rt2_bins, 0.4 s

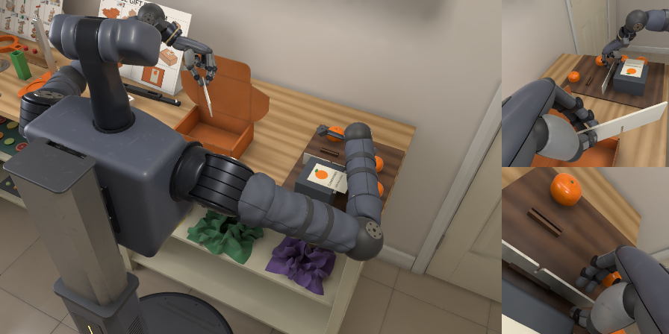R 568 -389 850, -9 -5 -99, 100 -1 -9, 25, tips 15 26 125, 23 67 125, 6 67 126, -10 41 66, -22 40 60. L 476 62 1083, -31 -38 -87, -64 76 -10, 0, tips 15 -38 124, 23 -51 125, 6 -52 124, -10 -43 55, -22 -42 51. Base. Camera -452 -531 1815, 65 31 -70, 45 -89 2

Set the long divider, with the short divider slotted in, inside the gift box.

0 128 128 129 128 128 128 194 128 130 128 128 126 128 128 126 128 128 128 128 128 128 128 128 128 128 128 128 128 255 128 128 128 128 128 128 128 128 128 128 128 128 128 128 128 128 128 128
